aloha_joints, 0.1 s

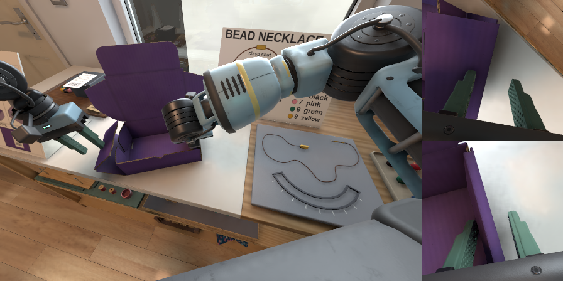R joints 137 12 -114 102 -113 77 -82, 563 -45 847, 53 -16 -83, -7 -99 15, 40. L joints 128 51 -93 95 -76 83 -136, 545 256 895, -1 -23 -97, -1 97 -23, 43. Torso joints 331. Base. Head -13 49. Camera 212 -16 1229, 64 -14 -76, -22 -98 0
[2.242, 0.896, -1.626, 1.660, -1.324, 1.446, -2.375, 0.39, 2.391, 0.201, -1.998, 1.782, -1.974, 1.344, -1.433, 0.36, 0.331, 0.000, 0.000, 0.000, -0.220, 0.859]

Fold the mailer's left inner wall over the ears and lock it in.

[2.304, 0.758, -1.648, 1.645, -1.372, 1.543, -2.242, 0.56, 2.377, 0.191, -2.018, 1.776, -2.005, 1.342, -1.411, 0.36, 0.331, 0.000, 0.000, 0.000, -0.221, 0.859]
